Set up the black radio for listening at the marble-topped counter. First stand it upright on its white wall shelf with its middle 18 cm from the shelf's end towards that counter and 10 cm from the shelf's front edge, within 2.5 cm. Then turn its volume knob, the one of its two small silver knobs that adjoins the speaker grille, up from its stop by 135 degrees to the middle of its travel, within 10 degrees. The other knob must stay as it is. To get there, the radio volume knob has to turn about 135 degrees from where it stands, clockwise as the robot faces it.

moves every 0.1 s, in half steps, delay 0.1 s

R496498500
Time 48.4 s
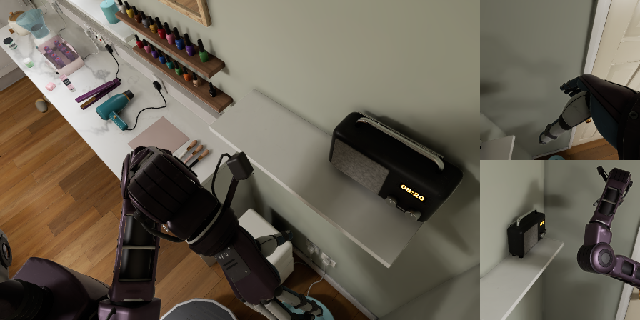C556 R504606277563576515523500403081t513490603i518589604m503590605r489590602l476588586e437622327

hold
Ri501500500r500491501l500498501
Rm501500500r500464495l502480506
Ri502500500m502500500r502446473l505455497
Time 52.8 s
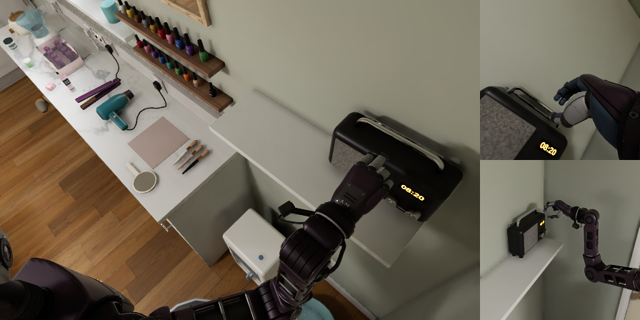C556 R541626325560554559539416538022t512522604i520556605m505556605r491534556l482533550e493686280

hold
R497500499
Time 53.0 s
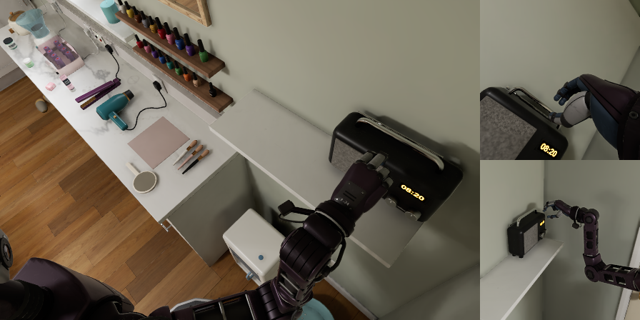C556 R541626325560554559539416538022t512522604i520556605m505556605r491534556l482533550e493686280

R500500500
R506500508e503498492
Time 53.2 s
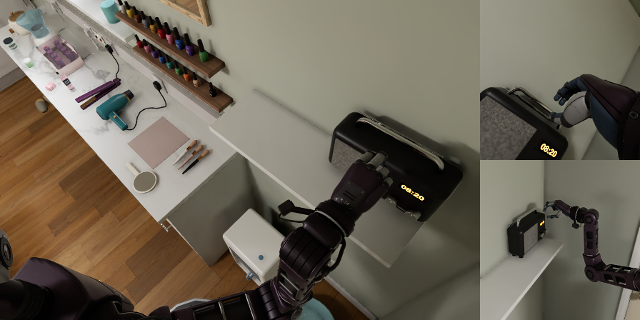C556 R541626325560554559539416538022t512522604i520556605m505556605r491534556l482533550e493686280

R513500518e508492488
R527500534e508488490
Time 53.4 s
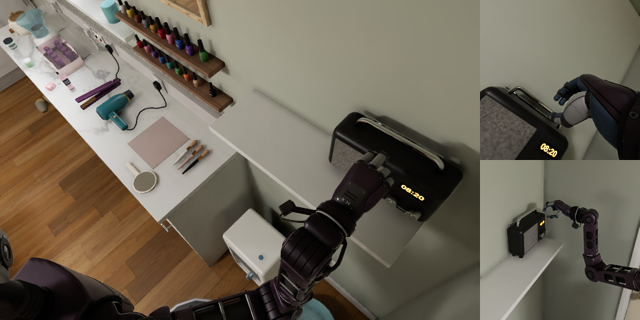C556 R542626325560554559539416538022t512522604i520556605m505556605r491534556l482533550e493686280

R540502548
R550504556
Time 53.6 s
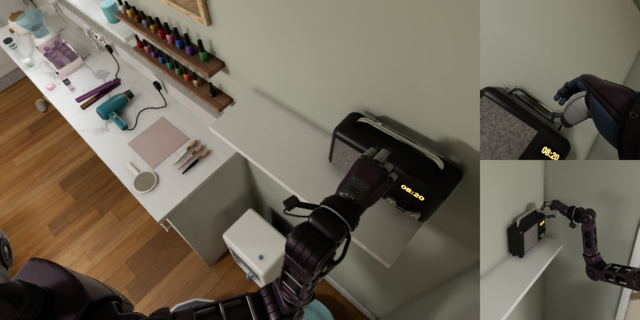C556 R544627328560554559539416538022t512522604i520556605m505556605r491534556l482533550e494685279

R551510558
R543516551
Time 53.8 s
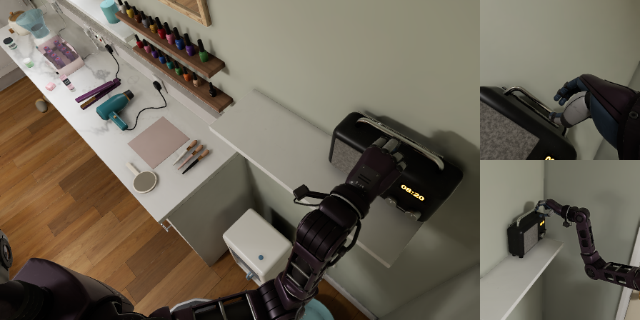C556 R551627335560554559539416538022t512522604i520556605m505556605r491534556l482533550e494682282

R532520536
R523518525
